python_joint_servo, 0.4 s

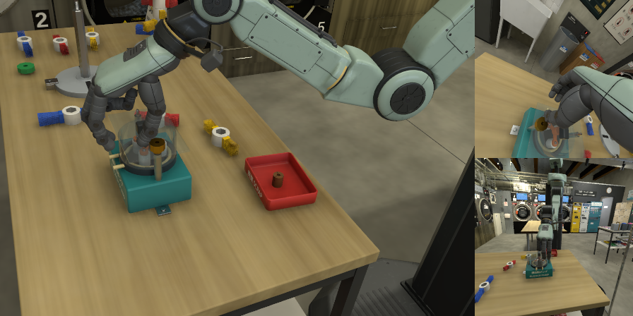R joints 15 28 93 2 -81 -2, 730 -153 139, 4 -1 -100, 97 -22 4, 32, tips 21 32 148, 30 84 150, 9 84 150, -13 48 80. Torso joints 650. Camera 837 472 567, -35 -72 -59, -92 39 8
arm.servo_j([0.269, 0.481, 1.624, 0.030, -1.417, -0.043])
arm.gripper.move(0.032)
arm.move_thumb(0.021, 0.032, 0.148)
arm.move_index(0.030, 0.084, 0.150)
arm.move_middle(0.009, 0.084, 0.150)
arm.move_ring(-0.013, 0.048, 0.080)
torso.move(0.650)

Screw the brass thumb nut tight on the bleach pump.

arm.servo_j([0.286, 0.425, 1.714, 0.040, -1.451, -0.059])
arm.gripper.move(0.039)
arm.move_thumb(0.018, 0.027, 0.149)
arm.move_middle(0.008, 0.084, 0.150)
arm.move_ring(-0.013, 0.049, 0.079)
